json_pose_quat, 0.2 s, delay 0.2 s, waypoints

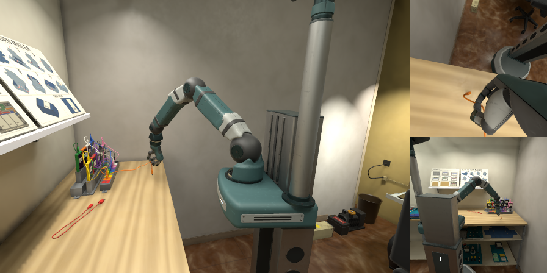R 503 -453 96, 65 -29 -70, -68 19 -71, 0, tips 18 39 107, 19 50 108, 7 45 63. Base. Camera 251 696 501, -6 -98 -20, -100 6 3
{"arm": {"position": [0.503, -0.453, 0.096], "rotation": [0.195, -0.541, 0.746, -0.336], "gripper": 0.000, "thumb": [0.018, 0.039, 0.107], "index": [0.019, 0.050, 0.108], "middle": [0.007, 0.045, 0.063]}, "base": [0.000, 0.000, 0.000]}

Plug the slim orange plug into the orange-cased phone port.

{"arm": {"position": [0.512, -0.442, 0.063], "rotation": [0.180, -0.513, 0.782, -0.306], "thumb": [0.019, 0.048, 0.102], "index": [0.021, 0.042, 0.102]}, "base": [0.000, 0.000, -0.001]}
